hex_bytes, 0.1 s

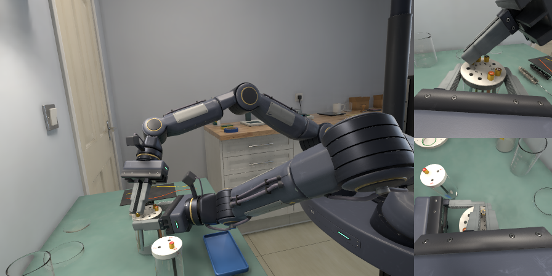R -192 270 551, -14 74 -66, -98 0 21, 9. L -179 303 570, -96 16 22, 22 0 97, 74. Camera 391, -1 19 98, 100 8 0

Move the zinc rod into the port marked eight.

800800800800800800C8980080080080080080069B
